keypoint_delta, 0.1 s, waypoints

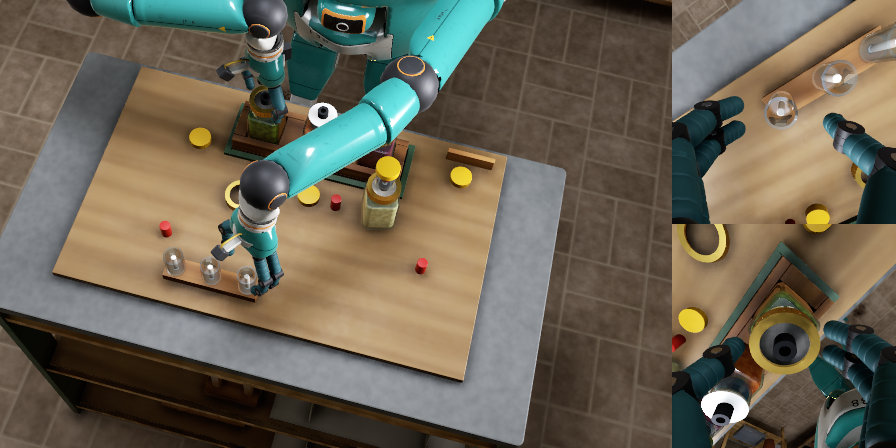R -49 1329 894, 0 100 1, -46 -1 89, 67, tips 0 -43 145, 12 41 146, -12 41 146. L -73 1366 584, -15 98 -13, -66 0 75, 67, tips 0 43 146, 12 -41 147, -12 -42 147. Base. Camera 1479, 5 90 44, 100 -6 0

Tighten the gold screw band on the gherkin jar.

R500500500495500508505500493t500504500i500496500m500496500 L500515500511500488489500512t500488500i500512500m500512500 B500500500
